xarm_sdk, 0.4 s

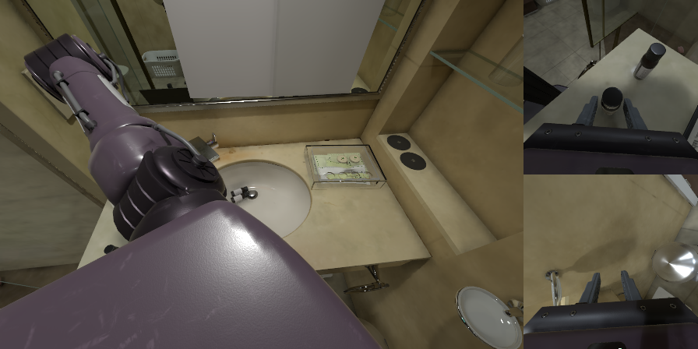R 297 -255 887, 77 -28 -57, -61 -4 -79, 36. L -88 418 853, -63 -12 -77, -19 98 0, 45. Base. Head 57 52. Camera 91 65 1495, 34 51 -79, 84 -55 0
right.set_servo_cartesian([296.5, -255.4, 887.3, -125.9, -11.6, -102.0])
right.set_gripper_position(276)
left.set_servo_cartesian([-88.1, 418.1, 853.2, 180.0, -40.1, -169.2])
left.set_gripper_position(345)
base.move(0.0, 0.0, 0.0)
head.move(56.9, 52.1)

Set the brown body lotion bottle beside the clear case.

right.set_servo_cartesian([296.5, -255.5, 887.2, -126.0, -11.5, -102.0])
left.set_servo_cartesian([-91.7, 417.7, 851.3, 180.0, -40.1, -169.3])
left.set_gripper_position(183)
base.move(-0.1, 0.0, 0.0)
